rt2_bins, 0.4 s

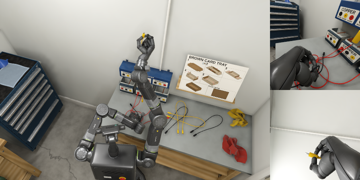R 488 -150 925, 62 44 65, 58 -82 -1, 1, tips 18 35 106, 19 56 107, 7 45 63, -10 43 56, -22 42 50. L 452 -122 119, 64 -30 -70, -42 -91 0, 0, tips 16 -42 107, 20 -50 108, 6 -45 63, -10 -43 56, -22 -42 51. Base. Camera -370 -179 1602, 59 5 -81, 7 -100 -1

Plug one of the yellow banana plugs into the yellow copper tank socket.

0 128 128 128 128 128 128 254 128 128 128 128 128 128 128 128 128 128 128 128 128 128 128 128 128 128 128 128 128 255 128 128 128 128 128 128 128 128 128 128 128 128 128 128 128 128 128 128
